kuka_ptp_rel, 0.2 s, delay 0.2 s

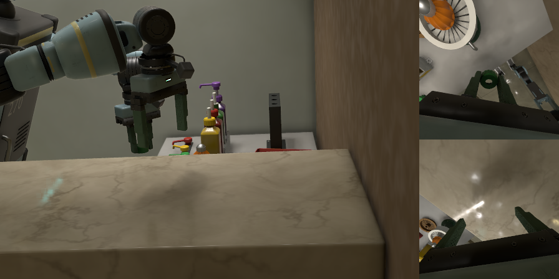R joints 123 54 -88 75 -86 103 -128, 551 -421 358, 0 1 -100, -50 -86 0, 110. L joints 94 15 -79 105 75 -100 37, 412 8 197, 2 0 -100, -76 -64 -1, 35. Torso joints 451. Base. Camera 769 -1621 705, -10 95 -29, 99 9 -7

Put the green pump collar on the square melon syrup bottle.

L: PTP_REL {A1 -2.05, A2 9.37, A3 2.76, A4 5.29, A5 0.22, A6 -0.51, A7 12.98}
L: GRIP(31.6)
